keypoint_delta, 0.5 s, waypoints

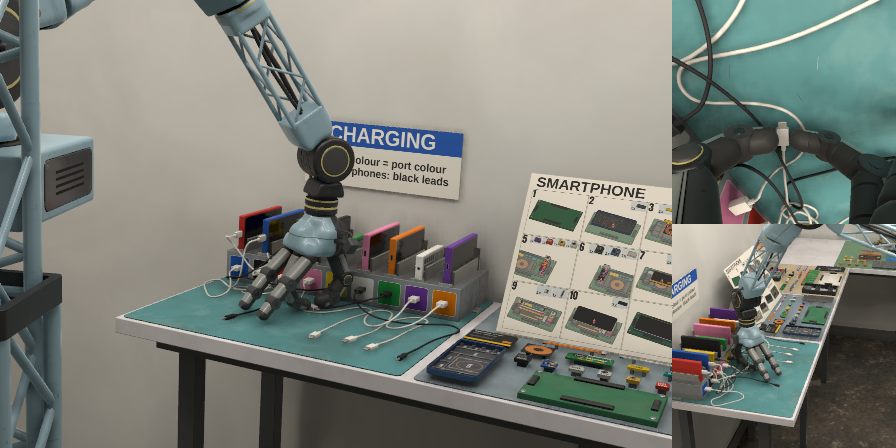R -19 490 1652, -4 100 1, -80 -2 -60, 10, tips 0 -18 157, 30 125 157, 0 16 160, -30 124 157. Camera 495, 1 20 98, 100 -5 0

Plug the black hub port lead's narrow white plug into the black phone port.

R500501500492499494508500506t500506498i500496504m500489496r500495504
